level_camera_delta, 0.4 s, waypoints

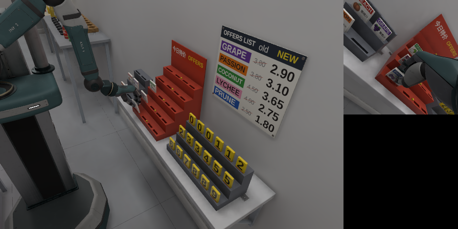R -168 620 922, 34 94 8, 80 -33 51, 4, tips 15 37 124, 23 56 126, 6 55 126. Base. Camera 688, 1 60 80, 100 -2 0

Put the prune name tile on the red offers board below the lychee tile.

R507509500509505496496t501510497i499497499m500496498 B500500500
